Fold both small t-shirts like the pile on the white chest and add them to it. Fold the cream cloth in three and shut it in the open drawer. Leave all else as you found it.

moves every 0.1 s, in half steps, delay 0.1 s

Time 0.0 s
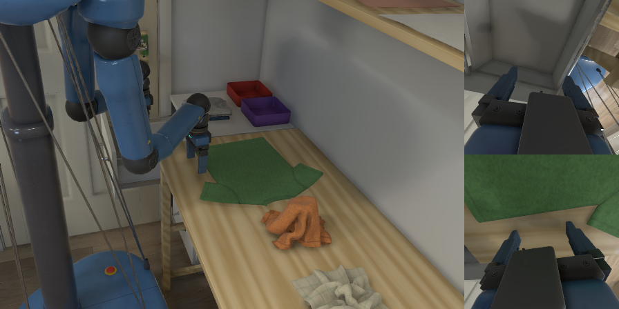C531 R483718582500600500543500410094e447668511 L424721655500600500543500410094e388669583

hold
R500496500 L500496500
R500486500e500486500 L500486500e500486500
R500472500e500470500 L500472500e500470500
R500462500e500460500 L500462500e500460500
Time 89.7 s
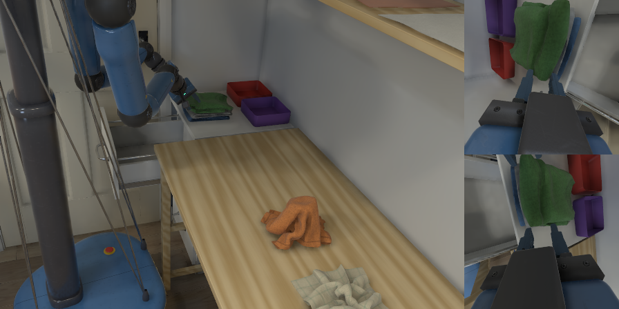C531 R475698664538574556576441526037e437655553 L462698697568573509430568476034e385660622

R505470474491504507500 L496468494496500509500
R505468474491504507500 L496466494496500509504
R506468472491504507500 L497466492496500509500
R508466473491504507503 L498466493496500511500
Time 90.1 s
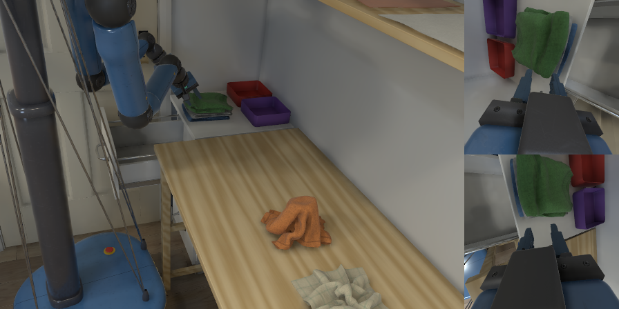C531 R476691658535579550580447528037e438656552 L461691696562578507426562474038e386660623

R508468473489504507500 L498464493496500511500
R507468475489504507500 L498464493496500509500
R507466475491504507500 L498466493496500509500
R507466475492504505500 L498466493496502509500
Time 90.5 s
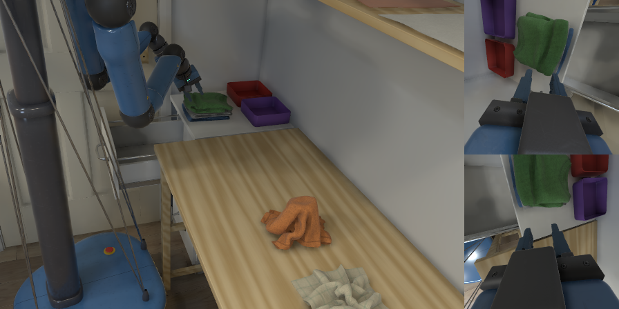C531 R478684652532585543583454530040e439655553 L461683694556583505421555472038e388660626

R505474481492504503500 L498474495497502507500
R503484486494502504500 L497482497498500506500
R501492492
L500496500
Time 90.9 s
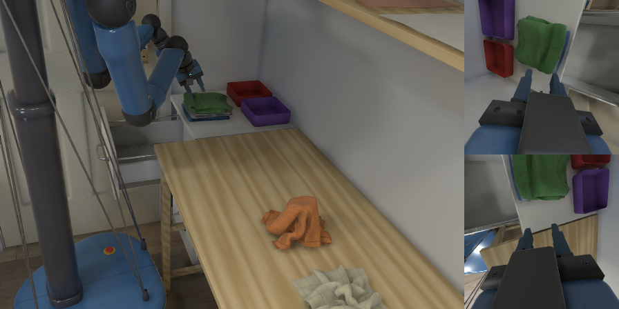C531 R479678648530588538586458530040e440655554 L460678693551586503418550472038e390660629

hold
hold
R508500484499500502504 L507500481497500501506
R518500464499498504512 L515500461497498503514
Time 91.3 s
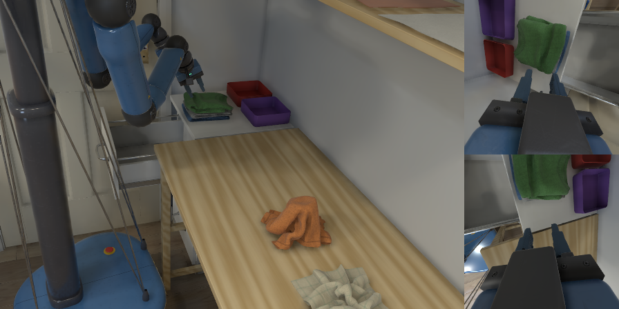C531 R479678648530588538586458530040e440655554 L460678693551586503418550471038e390660630

R526498443499498504500 L524500443495498507500
R530498432498496506520 L529500430493498508521
R534500427495496507500 L531498424493498508500
R534500427495496507509 L531498424493498508518
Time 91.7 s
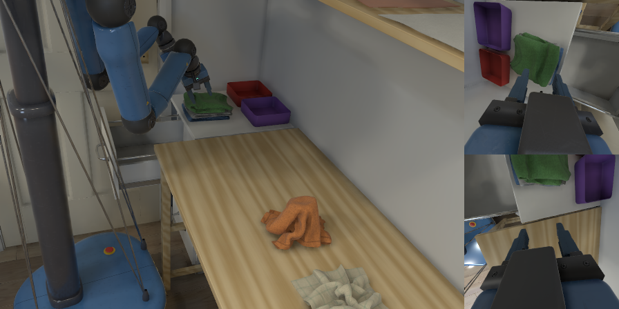C531 R485678635525589537586462533060e441657547 L466678679547588500416544468057e389660626

R532498427496496505500 L530500426493498508500
R531498428496496505508 L530500428493498508508
R533500429496498505500 L530500426491498507500
R534500427497498507507 L530498426491498507507
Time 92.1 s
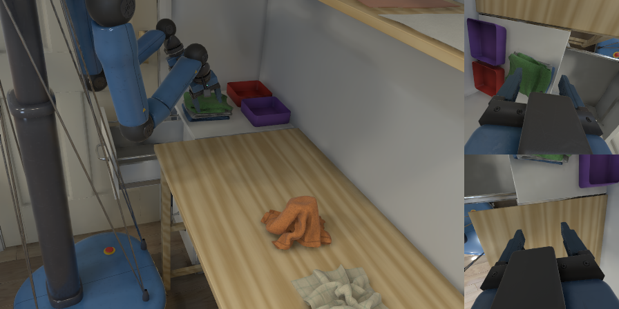C531 R492678619520591535587467537075e441659538 L472678662541591496414537464075e389660624

R532498427497496507500 L530498426493498508500
R532498427496496505508 L531500424493498508508
R534500427496496505500 L528500425491496507500
R533500431495496507504 L529498430491498507503
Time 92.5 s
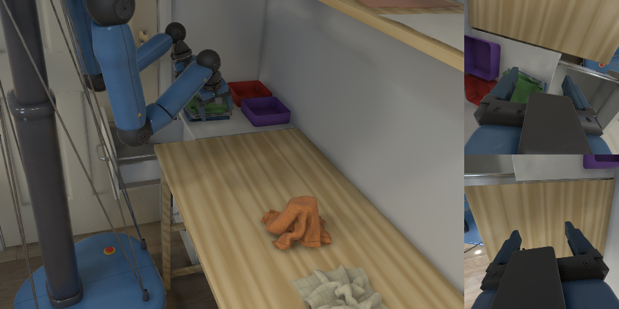C531 R499678602515593534587472540090e440659533 L479678645535593492413529460090e392660624

R525500445496498505500 L523498445493500506500
R518498464 L514500463497498503500
R506500483497500501500 L507498481497498501500
R500500496
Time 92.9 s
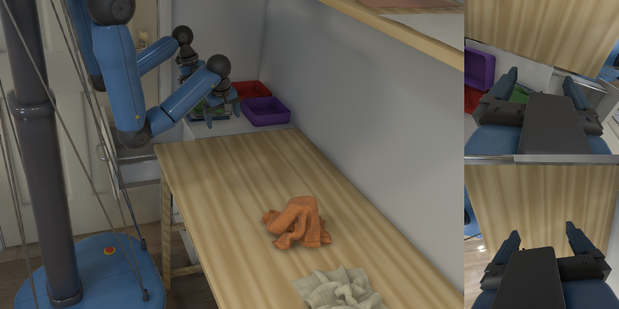C531 R504678591511594532588475542094e441660530 L484678634532594489413524458093e396660624

hold
hold
hold
B501494500
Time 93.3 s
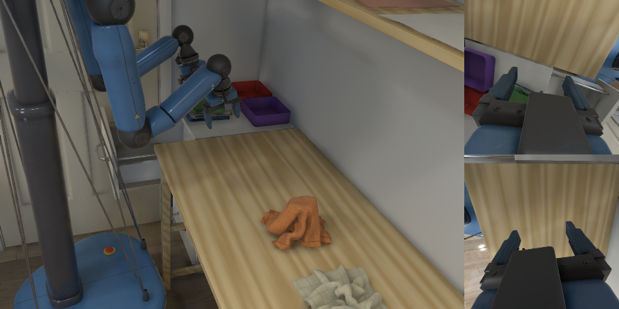C531 R504678591511594532588476542094e441660531 L484678634532594488413524458093e396659624

L500500500 B502482500
B503470500
B504460500
R506500489 B506451500
